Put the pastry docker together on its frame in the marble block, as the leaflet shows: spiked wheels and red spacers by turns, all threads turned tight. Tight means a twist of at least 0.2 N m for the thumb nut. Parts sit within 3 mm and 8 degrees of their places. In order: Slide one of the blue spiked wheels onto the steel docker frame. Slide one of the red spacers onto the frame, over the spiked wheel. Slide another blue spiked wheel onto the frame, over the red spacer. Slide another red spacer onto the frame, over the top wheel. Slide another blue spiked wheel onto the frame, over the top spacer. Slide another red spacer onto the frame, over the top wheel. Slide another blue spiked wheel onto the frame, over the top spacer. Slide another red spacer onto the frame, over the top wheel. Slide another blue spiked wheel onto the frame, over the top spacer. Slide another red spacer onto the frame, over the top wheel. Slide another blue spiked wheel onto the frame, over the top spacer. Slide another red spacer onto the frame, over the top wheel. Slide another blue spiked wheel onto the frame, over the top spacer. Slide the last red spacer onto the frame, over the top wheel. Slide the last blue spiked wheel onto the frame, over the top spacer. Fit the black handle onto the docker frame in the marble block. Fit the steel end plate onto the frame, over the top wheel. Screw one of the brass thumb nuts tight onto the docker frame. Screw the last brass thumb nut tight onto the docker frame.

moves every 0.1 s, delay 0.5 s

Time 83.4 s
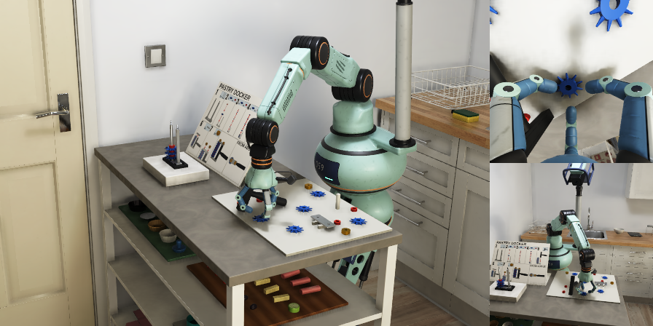C519 R513708720500600500433500426047t500468633i527515633m473515632e551601785

R500505501500499500500
R500511503
R500512502
R499510501
R499506500
R500503500
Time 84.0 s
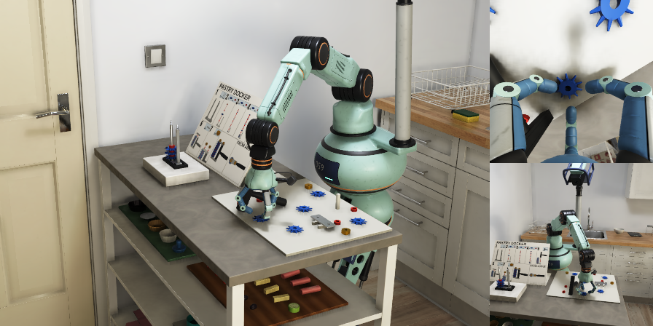C519 R513708720500600500433500426047t500468633i527515633m473515632e551601785

hold
hold
Rt500511500i491495500m509495500
Rt500502500i497498499m503498499
